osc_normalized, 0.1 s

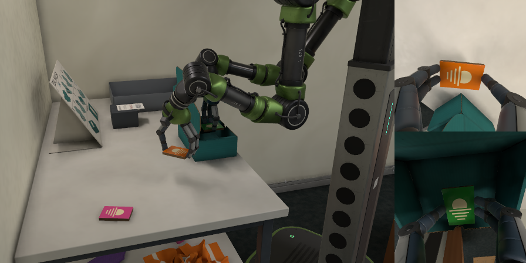R 376 225 884, 2 -2 -100, 83 -56 3, 51, tips 0 -35 145, 12 33 146, -12 33 146. L 286 508 907, -3 0 -100, 98 19 -3, 75, tips 0 48 145, 12 -44 147, -12 -44 147. Base. Camera -401 1251 1375, 59 -72 -38, -77 -63 0

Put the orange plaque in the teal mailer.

[-0.001, -0.003, -0.080, 0.000, 0.000, 0.000, 0.43, 0.000, 0.000, 0.000, 0.000, 0.000, 0.000, 0.000, 0.000, 0.000, 0.000, 0.000, 0.000, 0.000, 0.000, 0.000, 0.05, 0.000, 0.000, 0.000, 0.000, 0.000, 0.000, 0.000, 0.000, 0.000, 0.000, 0.000, 0.000]
